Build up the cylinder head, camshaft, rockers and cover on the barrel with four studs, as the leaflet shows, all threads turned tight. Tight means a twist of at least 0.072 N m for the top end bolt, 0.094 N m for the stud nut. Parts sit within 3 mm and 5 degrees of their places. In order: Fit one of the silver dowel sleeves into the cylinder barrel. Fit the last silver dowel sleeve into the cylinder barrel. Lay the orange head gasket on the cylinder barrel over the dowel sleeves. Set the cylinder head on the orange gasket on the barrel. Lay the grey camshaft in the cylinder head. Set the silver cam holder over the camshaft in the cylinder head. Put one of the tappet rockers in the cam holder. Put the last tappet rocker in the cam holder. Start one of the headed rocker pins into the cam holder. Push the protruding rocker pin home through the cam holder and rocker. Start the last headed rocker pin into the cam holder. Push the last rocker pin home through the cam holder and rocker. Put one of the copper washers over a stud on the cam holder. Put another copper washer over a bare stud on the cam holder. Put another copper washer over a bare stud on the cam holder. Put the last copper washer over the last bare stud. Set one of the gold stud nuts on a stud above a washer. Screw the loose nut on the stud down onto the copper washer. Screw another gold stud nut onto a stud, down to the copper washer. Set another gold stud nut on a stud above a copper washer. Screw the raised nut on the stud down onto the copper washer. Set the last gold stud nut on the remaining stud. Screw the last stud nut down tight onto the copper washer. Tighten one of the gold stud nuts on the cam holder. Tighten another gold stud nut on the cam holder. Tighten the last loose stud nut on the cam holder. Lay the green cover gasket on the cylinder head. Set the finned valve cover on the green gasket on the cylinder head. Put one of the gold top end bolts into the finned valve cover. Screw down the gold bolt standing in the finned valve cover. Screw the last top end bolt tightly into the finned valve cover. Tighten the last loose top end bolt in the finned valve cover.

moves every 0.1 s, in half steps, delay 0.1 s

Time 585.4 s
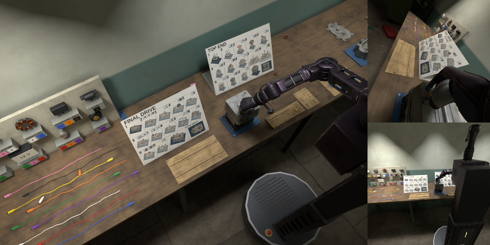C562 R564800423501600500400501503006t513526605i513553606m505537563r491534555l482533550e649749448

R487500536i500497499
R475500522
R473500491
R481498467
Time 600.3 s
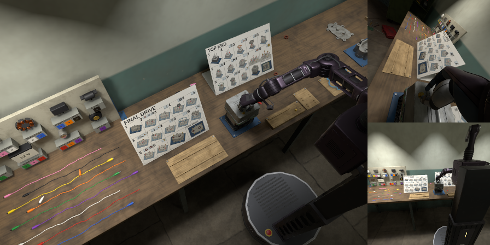C562 R563797426501600500400501503006t513526604i513552605m505537563r491534555l482533550e648744450

R566480520500512500500t500498500
R592492527500516500500
R606508531500518500500
R604522532500518500500e606506509
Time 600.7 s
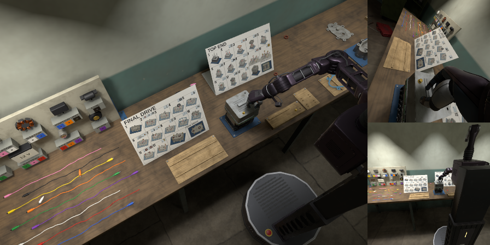C562 R576794430500600500401500511009t512524604i513555605m505537563r491534555l482533550e661744453

R601532531502518499500
R595544528501516497500
R593554529499516498500
R592558530500516500500
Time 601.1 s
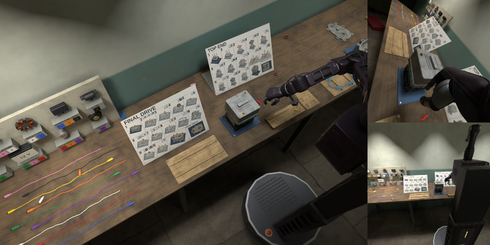C562 R598801437500600500403500525009t512524604i513555605m505537563r491534555l482533550e684746453

R592560527500516500500
R590560526502514499500
R589560529502514499500e575502466
R592560530499516498500e569494467
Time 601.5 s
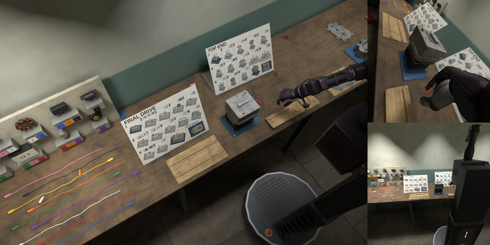C562 R619814444500600500407500536009t512524604i513555605m505537563r491534555l482533550e704750447

R591560528499516498500
R591560528500516500500
R583554525500514500500
R548532514502508499500
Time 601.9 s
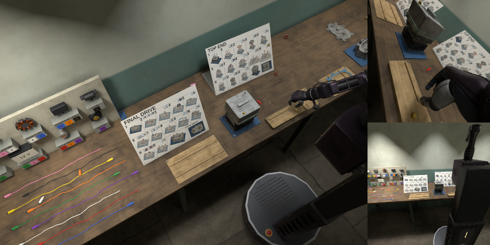C562 R639827450500600500412500547009t512524604i513555605m505537563r491534555l482533550e718750439

R513510504
hold
hold
hold
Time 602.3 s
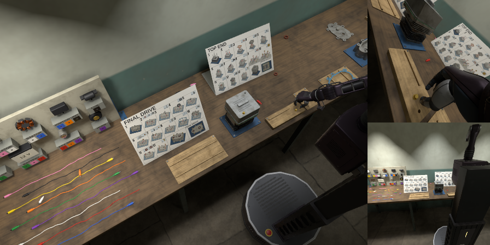C562 R645831452500600500413500550009t512524604i513555605m505537563r491534555l482533550e721750436

hold
R497498499
R496498500
hold
hold
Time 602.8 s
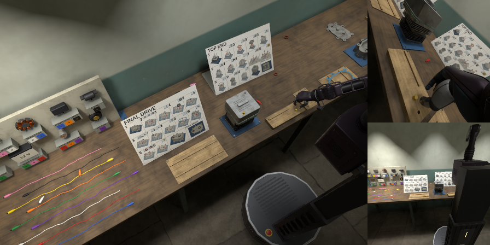C562 R645831452500600500413500550009t512524604i513555605m505537563r491534555l482533550e721750437

R499504498500502500500
R500526496500506500500
R501546493498510501500
R500546496498508501500
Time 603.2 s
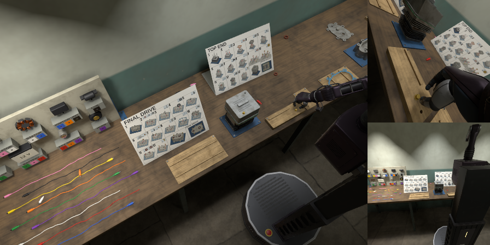C562 R645835452500600500415500552009t512524604i513555605m505537563r491534555l482533550e720752436

R498532496
R499516498
hold
hold
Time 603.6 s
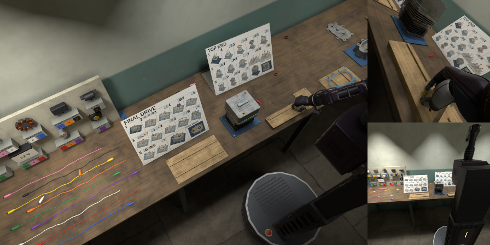C562 R645841452500600499416500554009t512524604i513555605m505537563r491534555l482533550e719757435

hold
Rt500505500i500495500
hold
Ri500494500
Rt500504500i501494500
Rt500504500i501494500
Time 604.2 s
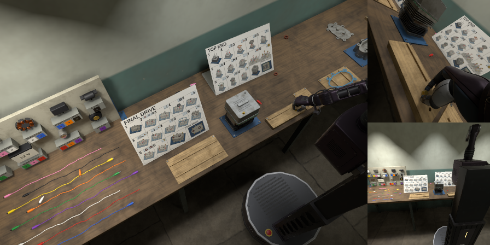C562 R645841452500600499416500554003t513528604i513550606m505537563r491534555l482533550e719757435

Rt500502499i500497499
Rt501506498i501493497m500500498r500500499l500500499
Rt501510496i502490495m500500497r500500497l500500498
hold
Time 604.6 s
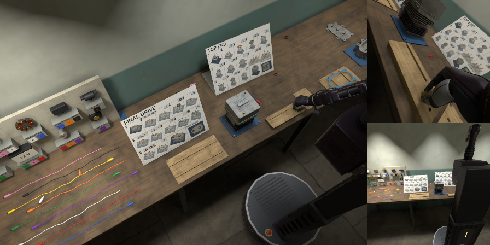C562 R645841452500600500416500554001t512529604i513548606m505537562r491534555l482533549e719757435

Rt501511497i502490497m500500497l501500498
Ri501490497m500500497r500500498l501500498
Rr500500498
R497490499i501489496m500500497r500500498l500500498
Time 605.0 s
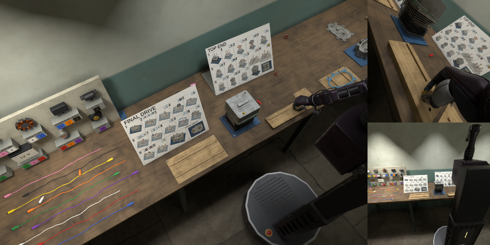C562 R645841452500600499416500554000t512530604i514548606m505537558r491534552l482533547e719757435

R497474499
R499464498m500500498r500500498l500500498
R499460498m500500498r500501498
R488446499500498500500
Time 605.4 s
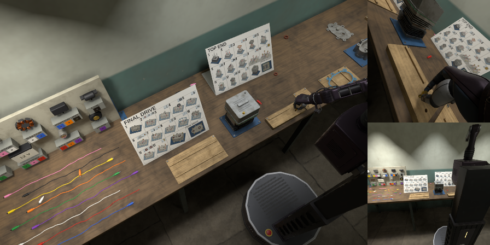C562 R645836452500600499416500554000t512530604i513548606m505537556r492534550l482533545e720754435

R469424500500492500500e498460519
R456412502502488499500m500501498r500501498l500501499e490458525
R452406502500488500500e486460525
R451406500500488500500
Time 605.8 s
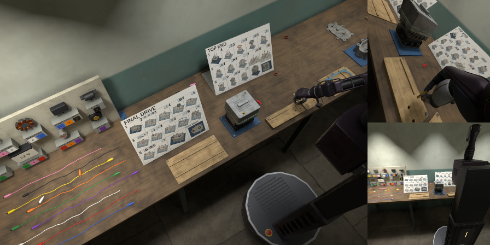C562 R640821452500600500413500550000t512530604i513548606m506537554r492535548l482533544e720747439

R451406500500486500500
R447408502500486500500
R441410503500484500500
R429420502500480500500
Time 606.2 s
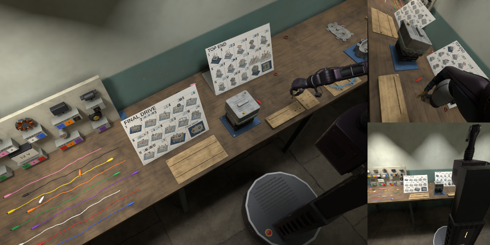C562 R629801453500600500409500541000t512530604i513548606m506538553r492536547l482534543e715739444

R419438503499478498500
R406456505500476500500e418476537
R397474505500472500500
R393488505500470500500
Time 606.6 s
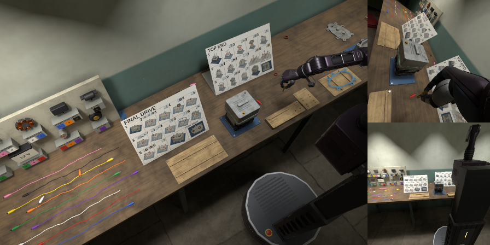C562 R612787454500600500403500526000t512530604i513548606m506538553r492536547l482534543e701733452

R394496505501472502500
R394502505501472502500
R394508505501472502500
R396518504501472502500
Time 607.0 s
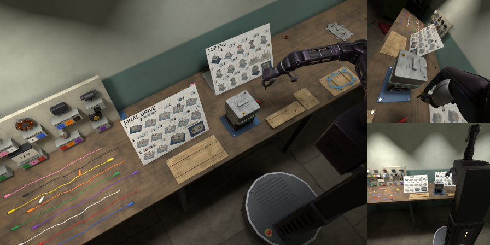C562 R589786456501600500400501504000t512530604i513548606m506538553r492536547l482534543e678733456

R399530505500472500500
R423528503502478499500
R464516500503490501500
hold
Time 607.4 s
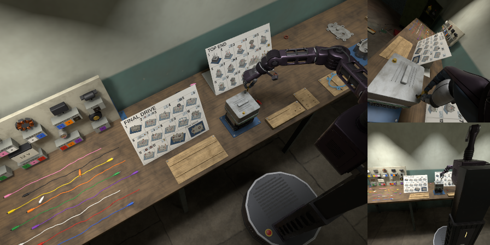C562 R568790457501600500401501484000t512530604i513548606m506538553r492536547l482534543e656738453

R504500498
hold
R501504497
R503510496498500501500
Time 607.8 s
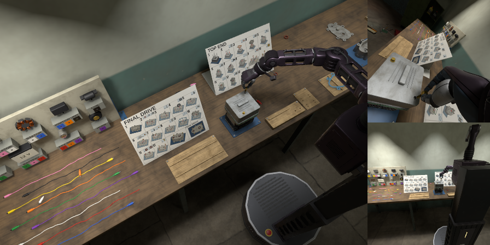C562 R568791457500600500401500483000t512530604i513548606m506538553r492536547l482534543e655739453

R504510495496500500500
R503504496
hold
hold
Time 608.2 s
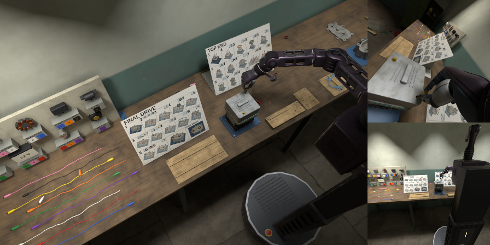C562 R568793457500600498401500483000t512530604i513548606m506538553r492536547l482534543e656740453

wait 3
Rt503510496r500501500l500501500
R500498496
hold
hold
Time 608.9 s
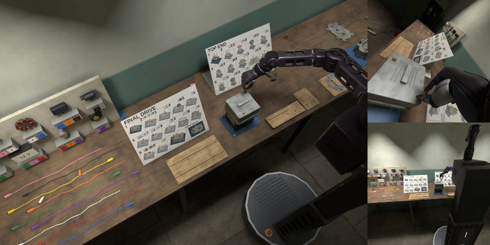C562 R568793457500600498401500483000t514530604i513548606m506538553r492536547l482535543e656740453

R499500498500502500500t500510497
R498504496500504500500
R500508496500508500500
R500510496501510502500
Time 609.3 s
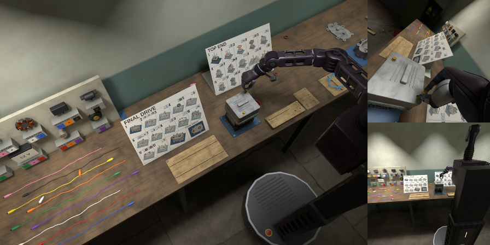C562 R568793457500600498401500485000t514530604i513548606m506538553r492536547l482535543e656740453

R498512496501510502500
R499498498500500500500
R501498497499492498500
hold
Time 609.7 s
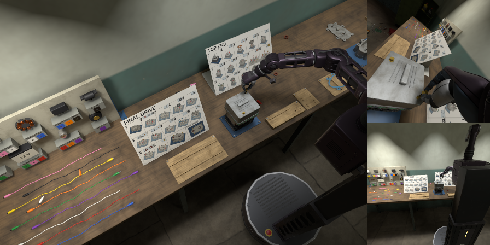C562 R568794457499600498401499489000t513530604i513548606m506538553r492536547l482535543e656740453

hold
hold
hold
R498498496502500499500
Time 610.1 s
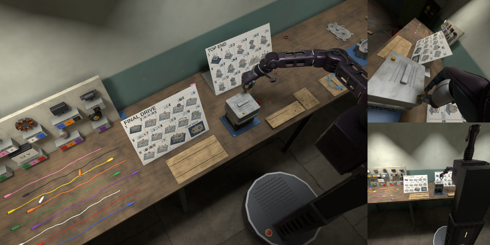C562 R568794457499600498401499487000t513530604i513548606m506538553r492536547l482535543e656741453

R498496496502498499500
R499496498502496504500
R499496498502496508500
R499498498502496508500
